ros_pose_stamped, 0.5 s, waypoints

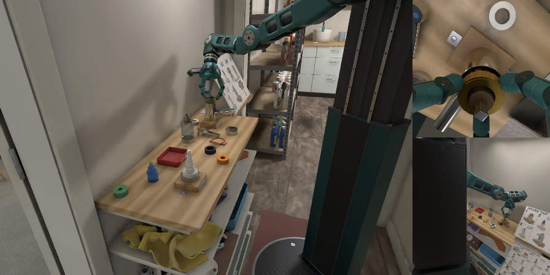R 234 -511 1035, 0 0 -100, -65 -76 0, 43, tips 0 -29 152, 26 15 152, -26 15 152. Base. Camera 756 523 1381, -39 -82 -43, -90 44 -3
pose: {position: {x: 0.2340, y: -0.5106, z: 1.0353}, orientation: {x: 0.938, y: -0.347, z: 0.002, w: 0.001}}
gripper: {position: 0.0428}
thumb: {thumb_x: 0.0000, thumb_y: -0.0295, thumb_z: 0.1519}
index: {index_x: 0.0257, index_y: 0.0148, index_z: 0.1523}
middle: {middle_x: -0.0259, middle_y: 0.0150, middle_z: 0.1521}
base: {forward: 0.0000, left: 0.0000, turn_left: 0.000}

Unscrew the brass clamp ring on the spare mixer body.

pose: {position: {x: 0.2331, y: -0.5123, z: 1.0353}, orientation: {x: 0.824, y: -0.567, z: 0.001, w: 0.002}}
gripper: {position: 0.0495}
thumb: {thumb_x: 0.0000, thumb_y: -0.0326, thumb_z: 0.1513}
index: {index_x: 0.0286, index_y: 0.0164, index_z: 0.1520}
middle: {middle_x: -0.0289, middle_y: 0.0171, middle_z: 0.1519}
base: {forward: 0.0000, left: 0.0000, turn_left: -0.001}
